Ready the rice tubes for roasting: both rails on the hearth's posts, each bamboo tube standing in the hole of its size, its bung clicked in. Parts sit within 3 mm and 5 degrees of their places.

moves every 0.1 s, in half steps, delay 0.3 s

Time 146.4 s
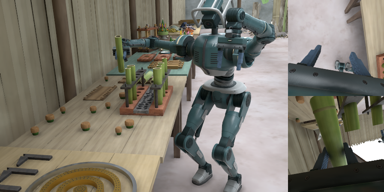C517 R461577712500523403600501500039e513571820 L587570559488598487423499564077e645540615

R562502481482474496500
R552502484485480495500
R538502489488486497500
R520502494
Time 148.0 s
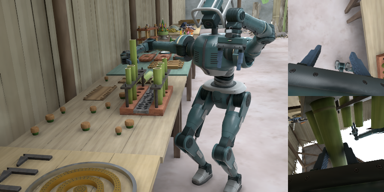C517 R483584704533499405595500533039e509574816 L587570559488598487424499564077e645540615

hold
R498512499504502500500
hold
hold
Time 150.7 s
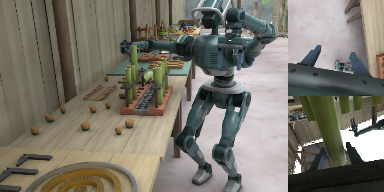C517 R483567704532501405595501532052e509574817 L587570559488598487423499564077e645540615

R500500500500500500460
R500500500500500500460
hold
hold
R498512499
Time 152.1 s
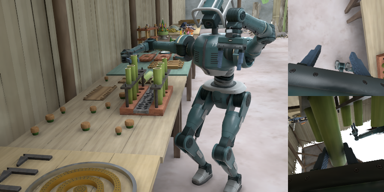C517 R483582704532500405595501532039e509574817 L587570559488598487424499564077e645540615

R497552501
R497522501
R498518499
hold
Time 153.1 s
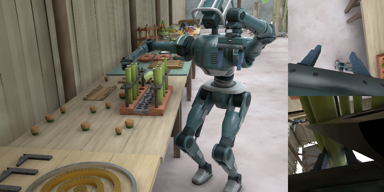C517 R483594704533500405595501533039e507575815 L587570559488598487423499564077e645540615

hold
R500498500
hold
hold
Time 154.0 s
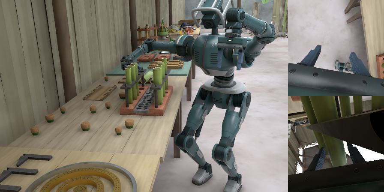C517 R482594704532502405595501532058e507575815 L587570559488598487424499564077e645540615

R489470528523498508500
R492486521532496513500
R493496514535496514500e496500498
R492498512535496514500e491504491
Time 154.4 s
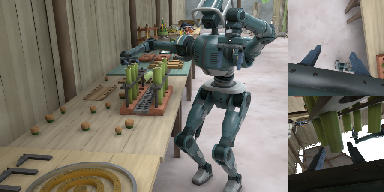C517 R480586710532506405595501532058e511573819 L587570559488598487424499564077e645540615

R490498511535496514500
R490500513537496515500
R491500514537498515500
R491500514534498516500
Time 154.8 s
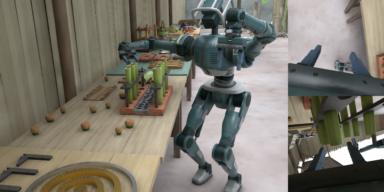C517 R479584714533531411594503535058e511573819 L587570559488598487423499564077e645540615

R489498515534496516500
R489498515536496517500
R489498515536496517500
R489498515534496516500
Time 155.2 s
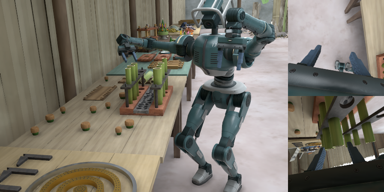C517 R477584716530554421593503537058e507573815 L587570559488598487423499564077e645541615

R487498514533496515500
R487498514531496514500
R488498512525498512500
R490498511520498509500
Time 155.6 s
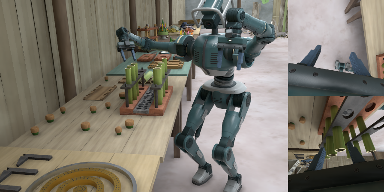C517 R474584720523577440591505541058e501573808 L587570559488598487423499564077e645541615

R493498506
hold
hold
hold
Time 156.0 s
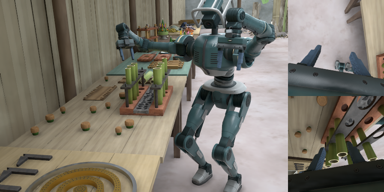C517 R472583723516588456590505543058e497573802 L587570559488598487424499564077e645541615

hold
B500500499
R502500501502500501500 B501502494
B502505484
B504508472
B506511460
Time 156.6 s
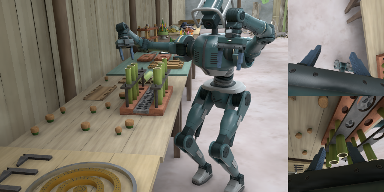C517 R471583723515589457590505544058e497573801 L587570559488598487424499565077e645541615

B508515450
R498500499 B510518440
B511520432
B512521426
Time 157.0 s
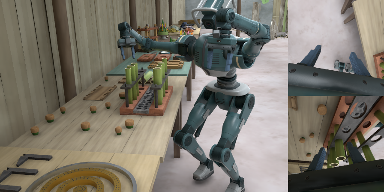C517 R473583732511589457593505535058e503573806 L573570558487598488430499571077e638541610

B513522422
B513523419
B513523418
B513523419
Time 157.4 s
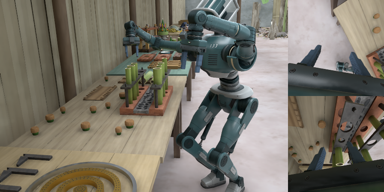C517 R477583748504589455598505519058e522573817 L546570560485598491443499582077e617541599

B513522422
B512521427
B511519433
B510517440
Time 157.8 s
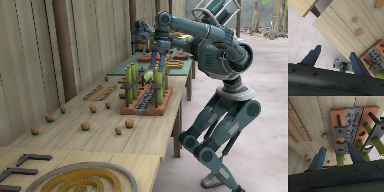C517 R489583772492589456600505492058e547573826 L507570572483598495466499594077e589541592

B508514449
B506511460
B504508472
B502505484
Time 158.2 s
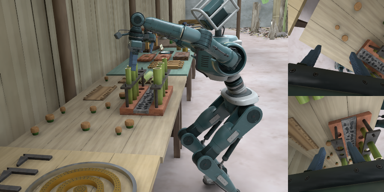C517 R501583786484589458596505474058e570573828 L481570586483598498485499599077e564541590

hold
hold
hold
hold
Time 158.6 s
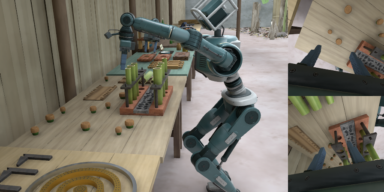C517 R507583791481589460594505467058e580573828 L472570593483598499492499600077e553541592

R502518505506500496487
R503538512513498495500
R504558520521498492500
R505568522527496490500
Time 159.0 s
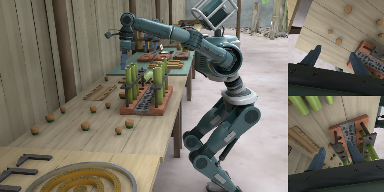C517 R507583791481590460594505467057e580573828 L472570593482598499492499600077e553541591

R506574525530496488500
R506574525533496487500
R506572525533496487500
R507570523533496487500
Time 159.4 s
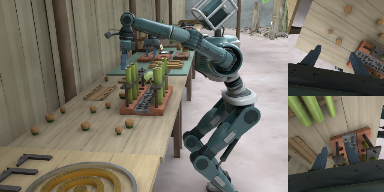C517 R508595795487596475595505470045e581574828 L472570593482598499492499600077e553541591

R508572526534496489500
R508572526534496489500
R508568526531498490500
R507566523529498489500
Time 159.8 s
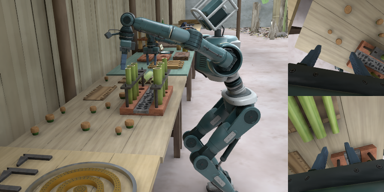C517 R509611800497600498596502473045e579575827 L472570593482598499492499600077e553541591

R506558520524498491500
R503544517516498494500
R502524510508498497500
hold
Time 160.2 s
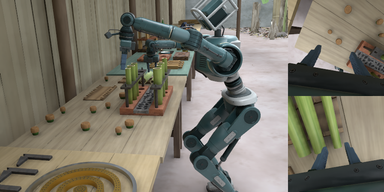C517 R510625805504598520597501475045e576578827 L472570593482598499492499600077e553541591

hold
hold
R500500500
R500502500
R500516500500502500500
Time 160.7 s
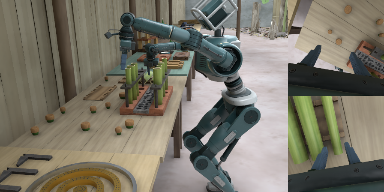C517 R510629807505597525597501476045e575579826 L472570593482598499492499600077e553541591

R497532501
R497542501
R500542500
R500540500
R500540500
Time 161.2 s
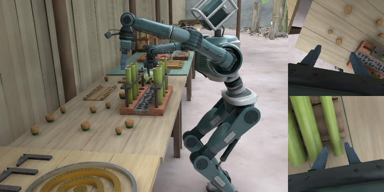C517 R510633807506597525597501476045e575580826 L472570593482598499492499600077e553541591

R500536500
R500528500
R500514500
hold
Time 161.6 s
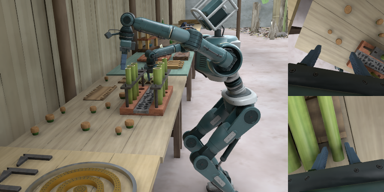C517 R510641807506597525597501476045e574582826 L472570593482598499492499600077e553541591

hold
R500500500
hold
R500500500502500501460
R500500500502500501460
R500500500500500500460
R500500500500500500466
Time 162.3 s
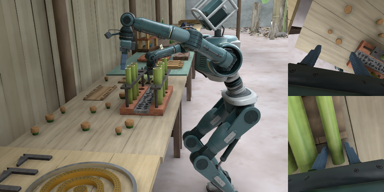C517 R510645807506597525597501476045e574582826 L472570593482598499492499600077e553541591

hold
hold
R500490500
R500472500
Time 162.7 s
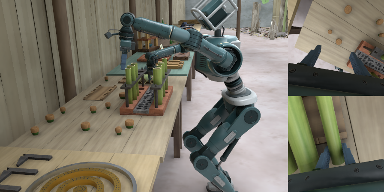C517 R510645807505597525597501476032e574582826 L472570593482598499492499600077e553541591

R499444497495502502500
R500420491485502504500
R500404482477502507500
R499396473472504507500
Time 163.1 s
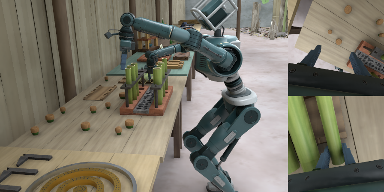C517 R510641807505597525597501476031e575582826 L472570593482598499492499600077e553541591

R498394466470504508500
R496396461467504509500
R497398454466506511500
R497400450464506510500e500484500
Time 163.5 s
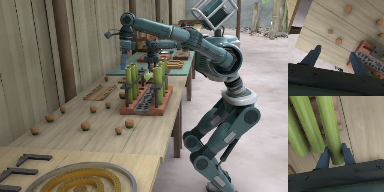C517 R510621802501600507596501473031e578578827 L472570593482598499492499600077e553541591

R496404447464506512500e500484500
R494408446465504512500
R493414444465504512500
R492414441465504512500
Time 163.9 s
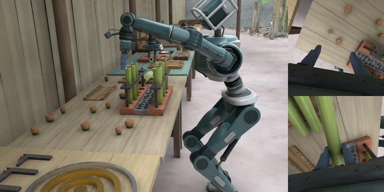C517 R510600793493598482595501469031e579575828 L472570593482598499492499600077e553540591

R491418438465506512500
R489420433466506515500
R487422430466506515500
R486424427465504514500e486492493
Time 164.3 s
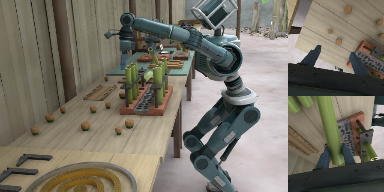C517 R509582781484589458594501466031e578573827 L472570593482598499492499600077e553540591

R481428423465504514500e486490493
R477434418466506515500
R470440413466506515500
R464448408466504515500
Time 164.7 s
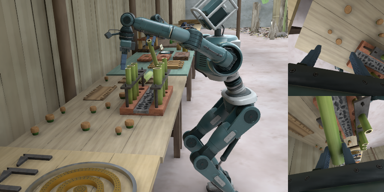C517 R506566766474574438593501462031e575572826 L472570593482598499492499600077e553540591

R456458406466504515500
R448470405467506518500
R444482407470506517500
R442492416474504514500
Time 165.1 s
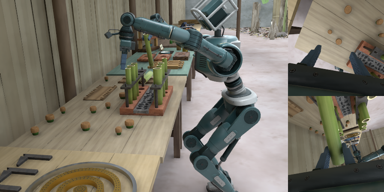C517 R501555750465556425591501459031e569571824 L472570593482598499492499600077e553541592

R448500431480502510500
R458506449485500508500
R472506469491500505500
hold
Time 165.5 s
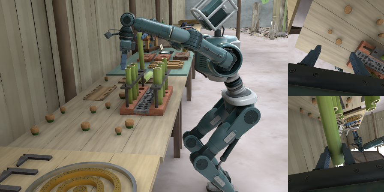C517 R489550729458532415590501456031e559574819 L472570593482598499492499600077e553541591

R496500498
hold
R500500500
R500508500
